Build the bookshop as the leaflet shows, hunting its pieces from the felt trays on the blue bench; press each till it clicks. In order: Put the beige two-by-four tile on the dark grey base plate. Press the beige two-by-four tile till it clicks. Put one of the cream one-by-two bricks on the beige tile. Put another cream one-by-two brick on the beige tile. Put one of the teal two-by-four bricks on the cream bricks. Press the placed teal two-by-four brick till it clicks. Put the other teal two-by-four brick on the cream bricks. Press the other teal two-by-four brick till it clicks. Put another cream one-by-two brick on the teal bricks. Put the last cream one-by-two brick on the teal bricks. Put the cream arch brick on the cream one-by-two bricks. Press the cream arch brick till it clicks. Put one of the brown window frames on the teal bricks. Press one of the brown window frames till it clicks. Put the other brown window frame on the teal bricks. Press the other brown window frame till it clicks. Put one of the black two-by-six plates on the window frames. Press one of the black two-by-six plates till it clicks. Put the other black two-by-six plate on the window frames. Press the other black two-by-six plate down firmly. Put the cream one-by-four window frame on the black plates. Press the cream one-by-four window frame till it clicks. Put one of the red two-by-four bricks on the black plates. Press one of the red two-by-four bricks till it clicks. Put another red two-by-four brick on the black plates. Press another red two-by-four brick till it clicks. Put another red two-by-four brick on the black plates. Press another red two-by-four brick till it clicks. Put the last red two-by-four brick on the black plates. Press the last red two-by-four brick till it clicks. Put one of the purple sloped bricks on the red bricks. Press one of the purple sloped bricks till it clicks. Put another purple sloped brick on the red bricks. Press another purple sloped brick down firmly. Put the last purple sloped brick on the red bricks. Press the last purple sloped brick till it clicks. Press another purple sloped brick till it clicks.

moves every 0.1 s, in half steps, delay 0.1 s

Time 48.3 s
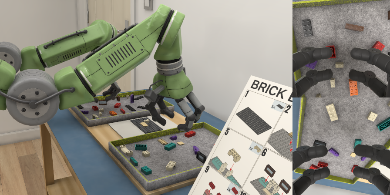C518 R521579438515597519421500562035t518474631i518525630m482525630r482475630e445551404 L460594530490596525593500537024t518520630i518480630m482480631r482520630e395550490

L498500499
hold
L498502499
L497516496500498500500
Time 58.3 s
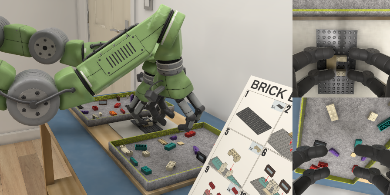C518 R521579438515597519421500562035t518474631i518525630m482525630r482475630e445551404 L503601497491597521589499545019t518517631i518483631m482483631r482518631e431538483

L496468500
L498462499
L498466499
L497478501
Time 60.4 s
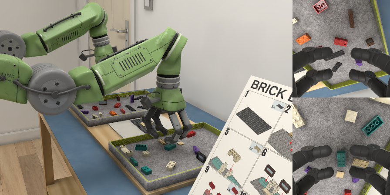C518 R515595450500600500428500569024t518480630i518519631m482519631r482481631e450549413 L470582540524597501499500600024t518520631i518480631m482480631r482520631e394542497

hold
hold
hold
R500516500
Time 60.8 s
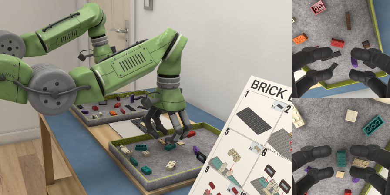C518 R516595450500600500428500569024t518480630i518519631m482519631r482481631e450549413 L469582541524597501497500600024t518520631i518480631m482480631r482520631e393542497

R500534500
R500538500
R498528499
R498516499
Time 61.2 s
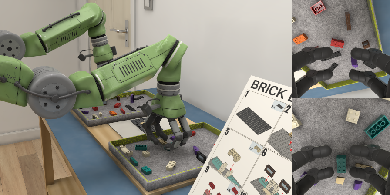C518 R516601451499600500428500569024t518480630i518519631m482519631r482481631e450552413 L469582541524597501497500600024t518520631i518480631m482480631r482520631e393542497

hold
hold
Rt500504500i500497500m500497500r500503500
Rt500506500i500495500m500495500r500505500
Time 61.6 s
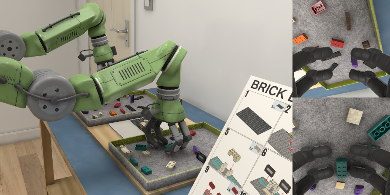C518 R516603451500600500428500569024t518480630i518519631m482519631r482481631e450553413 L469582541524597501497500600024t518520631i518480631m482480631r482520631e393542497

Rt500506500i500495500m500495500r500505500
Rt500504500i500495500m500495500r500505500
Rt500503500i500495500m500495500r500505500
Ri500495500m500495500r500505500
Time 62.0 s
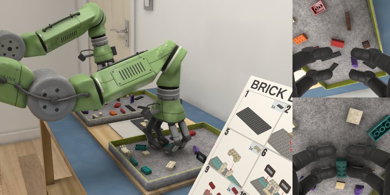C518 R516603451500600500428500569012t518486630i518514631m482514631r482486631e450553413 L469582541524597501497500600024t518520631i518480631m482480631r482520631e394542497

Rt500503500i500495500m500500499r500500499
Rt500503500i500495500m500500499r500500499
Rt500504500i500495500
Rt500504500i500495500
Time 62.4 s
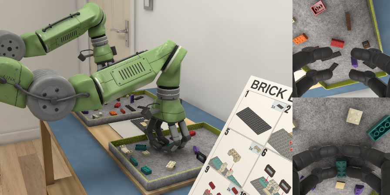C518 R516603451500600500428500569003t518490631i518508631m482514631r482486631e450553413 L469582541524597501497500600024t518520631i518480631m482480631r482520631e394542497

Rt500504500
Rt500504500
R498498499t500500499i500498498m500499499r500501499
R498494499t500500498i500496497m500497498r500503498
R498488499t500500498
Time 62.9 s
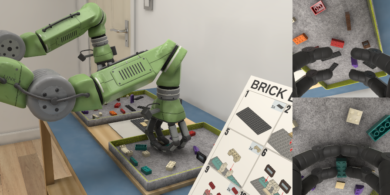C518 R516602451500600500428500569000t518492631i518506631m482513630r482486630e450553413 L469582541524597501497500600024t518520631i518480631m482480631r482520631e394542497

R498478499t500502499i500496498m500496499r500504499
R498470499
R498466499
R498468499
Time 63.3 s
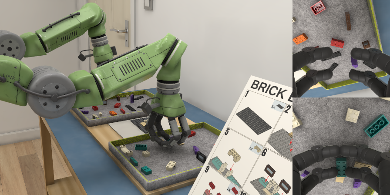C518 R516598451500600500428500569000t518492630i518505630m482513631r482487631e450551413 L469582541524597501497500600024t518520631i518480631m482480631r482520631e393542497

R498478499
Ri500496498
hold
hold
Rt500501499i500497498
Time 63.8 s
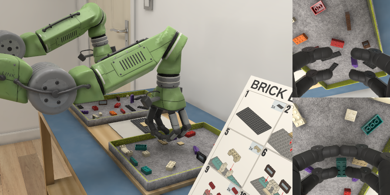C518 R516595451500600500428500569000t518492630i518505630m482513631r482487631e450549413 L469582541524597501497500600024t518520631i518480631m482480631r482520631e394542497

R499498502500498500500
R496490512500486500500
R494482524501472498500
R490476542501454498500
R488476554500440500500
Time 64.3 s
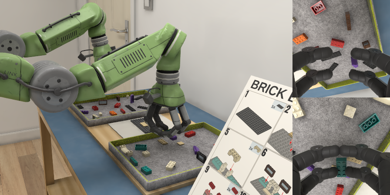C518 R515592454500600500419500559000t518492630i518505630m482513631r482487631e451548415 L469582541524597501497500600024t518520631i518480631m482480631r482520631e393542497

R488482563500430500500
R487492565500426500500e517504538 Le502498501
R486506567500424500500
R486518567500426500500
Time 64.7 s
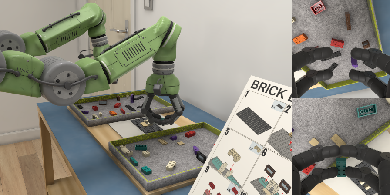C518 R513590467500600500401500513000t518492630i518505630m482513631r482487631e453547421 L469582541524597501497500600024t518520631i518480631m482480631r482520631e393541497

R486530562500430500500t500501499
R487538556501436498500
R491534545503450499500
R494526529503466499500
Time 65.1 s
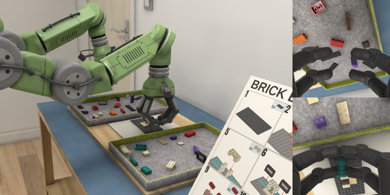C518 R510597480500600499406500466000t518492630i518504630m482513631r482487631e455550428 L469582541524597501497500600024t518520631i518480631m482480631r482520631e393541497

R495514513501482498500
hold
hold
hold
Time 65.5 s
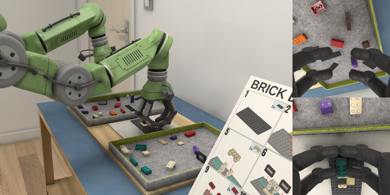C518 R510599483501600499411500455000t518492630i518504630m482513631r482487631e455551430 L469582541524597501497500600024t518520631i518480631m482480631r482520631e393541497

hold
hold
R500498496
Ri500498498
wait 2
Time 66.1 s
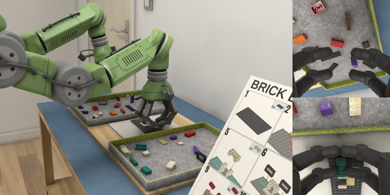C518 R510599482501600499410501456000t518492630i518504630m482513631r482487631e455551430 L469582541524597501497500600024t518520631i518480631m482480631r482520631e393541497

R496508503501498503500i500498499
R495514506
R497512505
hold
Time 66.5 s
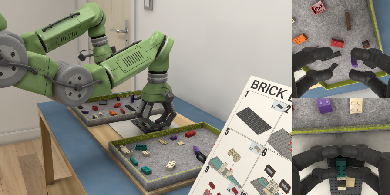C518 R510601483499600500411499455000t518492630i518505630m482513631r482487631e455551430 L469582541524597501497500600024t518520631i518480631m482480631r482520631e393541497

R496500498
R495500497
R496500498
R500500500
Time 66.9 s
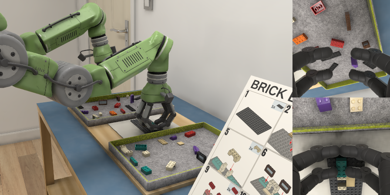C518 R509601484500600500411500455000t518492630i518505630m482513631r482487631e455551430 L469582541524597501497500600024t518520631i518480631m482480631r482520631e393541497

hold
R499500497
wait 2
R499502497
R499504497
R499502497
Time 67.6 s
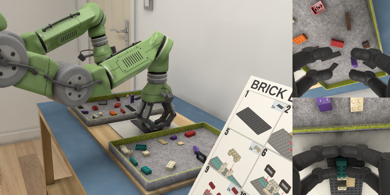C518 R509601484500600500411500455000t518492630i518505630m482513631r482487630e455551430 L469582541524597501497500600024t518520631i518480631m482480631r482520631e393541497

R499498497
Rt500499500i500501500m500498499r500502499
Rt500494501i500508501m500502500r500498500
Rt500490501i500513500m500504500r500496500
Ri500512500r500495500
